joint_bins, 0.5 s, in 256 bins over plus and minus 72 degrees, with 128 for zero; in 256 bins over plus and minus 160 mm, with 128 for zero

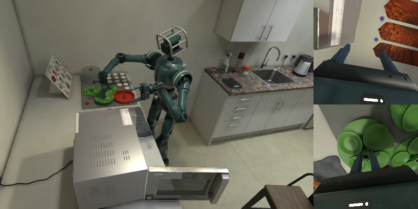R joints 84 41 -95 78 87 -81 54, 543 -251 974, 0 0 -100, -29 -96 0, 23. L joints 42 44 -12 125 23 -70 122, 560 291 1308, 100 -2 -9, 9 -2 100, 88. Torso joints 482. Base. Camera 1120 1242 2056, -51 -63 -59, -82 56 11

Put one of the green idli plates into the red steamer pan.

141 138 135 151 135 111 140 23 126 128 128 128 127 129 128 204 132 128 128 128
